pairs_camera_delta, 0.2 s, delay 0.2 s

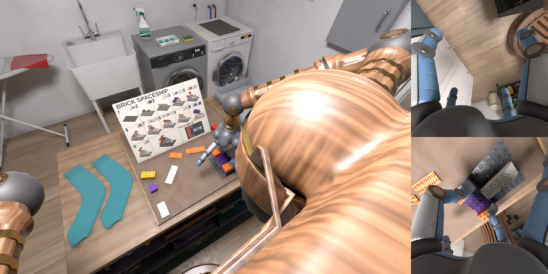R 98 73 878, 0 66 75, 48 66 -58, 78, tips 0 -49 179, 146 0 157, 0 48 179, -146 0 158. L -706 475 376, 0 66 75, 65 -57 51, 195, tips 0 110 179, 110 0 179, 0 -110 179, -110 0 179. Base. Head -50 48. Camera 1664, 0 -66 -75

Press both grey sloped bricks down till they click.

R: position x=+0 y=+10 z=+10 grip=-1 thumb thumb_x=+0 thumb_y=+0 thumb_z=+0 index index_x=+0 index_y=+0 index_z=+0 middle middle_x=+0 middle_y=+0 middle_z=+0 ring ring_x=+1 ring_y=+0 ring_z=+1 | L: position x=+0 y=+0 z=+0 rotation rx=+0.1 ry=+0.0 rz=+0.0 | base forward=+0 left=+0 turn_left=+0.0
